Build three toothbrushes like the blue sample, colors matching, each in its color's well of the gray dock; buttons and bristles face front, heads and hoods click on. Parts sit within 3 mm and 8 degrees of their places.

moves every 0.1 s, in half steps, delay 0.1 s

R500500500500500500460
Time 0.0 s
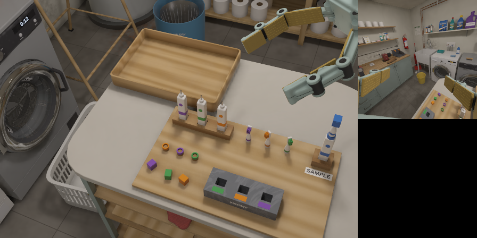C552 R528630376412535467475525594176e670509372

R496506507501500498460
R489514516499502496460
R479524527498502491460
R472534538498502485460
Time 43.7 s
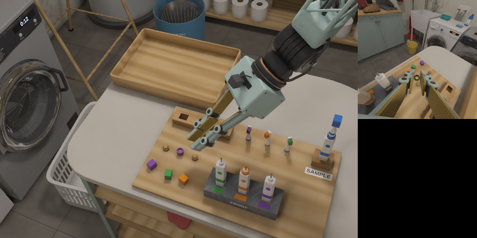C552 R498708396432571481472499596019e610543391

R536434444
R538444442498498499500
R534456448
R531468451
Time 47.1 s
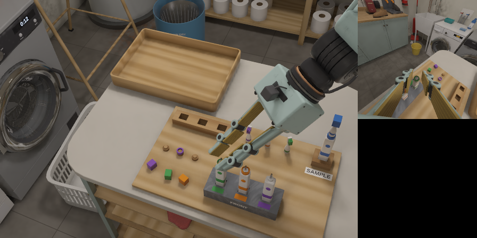C552 R511698377432571480471500596032e620533379

R476468526500496500500
R457486546500494500500
R445506559500492500500
R437528571498490499500
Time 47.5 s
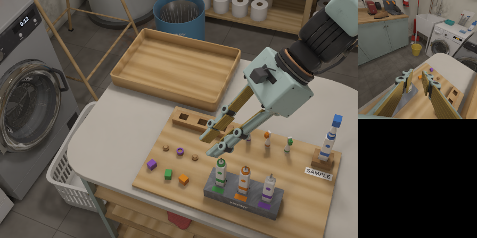C552 R503695386434571477467500594032e619535385

R437540571499490502500
R438556567499490502500
R442566560499492502500
R454572549501492504500
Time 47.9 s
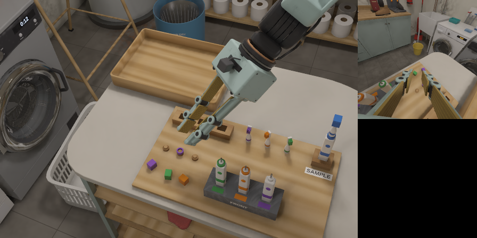C552 R489706400437572471459501591032e605549398

R469574535501494504500
R482568520501498504500
R489556509501500504500
R495540503501500502500
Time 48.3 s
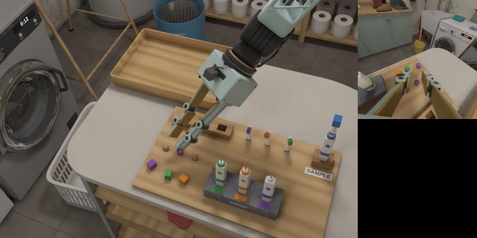C552 R484721406437571468455501589032e596562406

R500526500
R501512498
hold
hold
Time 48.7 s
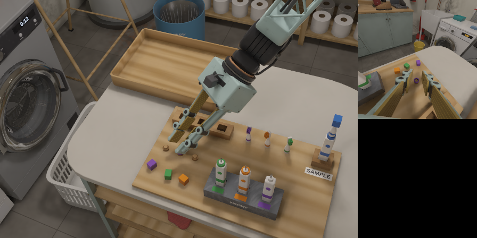C552 R484724406437571468455500589032e594564407

hold
R500508500
R500516500
R500522500
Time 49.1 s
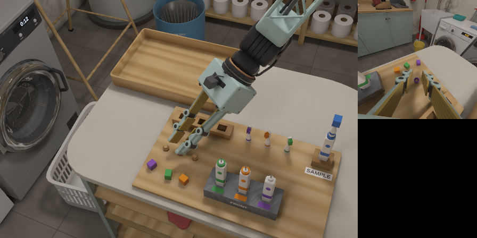C552 R484726406437571468455500589032e593565407

R500520500
R500516500
R500510500
hold
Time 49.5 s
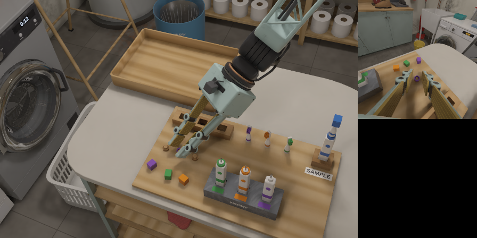C552 R484730406437571468455500589032e592568408

hold
hold
R500500500500500500482
hold
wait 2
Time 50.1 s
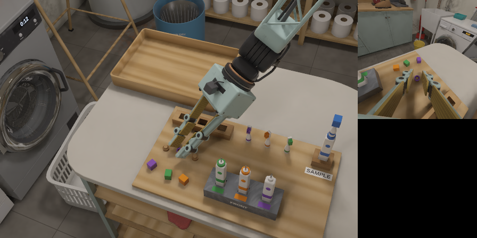C552 R484730406437571468455500589020e592568408

hold
hold
R500500500500500500493
R500500500500500500504
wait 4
R500486500
R502466501
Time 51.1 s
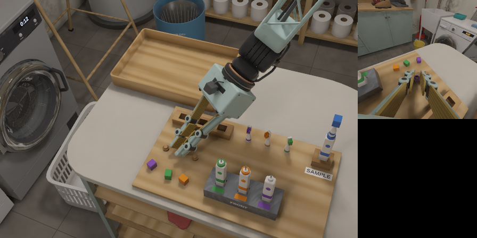C552 R484729406437570468455500589019e592567408

R507442498
R511426491
R525416478
R539414468
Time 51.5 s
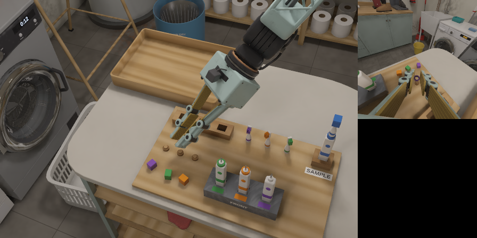C552 R487714404436571469456500590019e601555403

R554422458
R565434451
R574448443
R577460437
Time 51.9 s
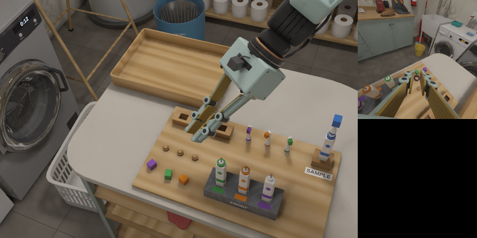C552 R501698393436570470457499590019e615540394

R580468436
R582474435
R582478435
R582484435
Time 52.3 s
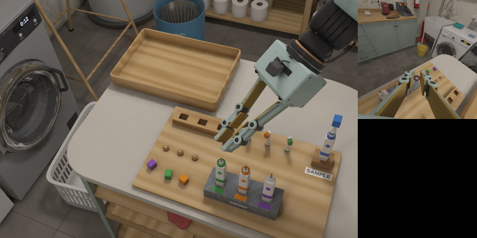C552 R519692380435570470457499590019e627529385

R579488438
R572494440
R560504451
R546512464
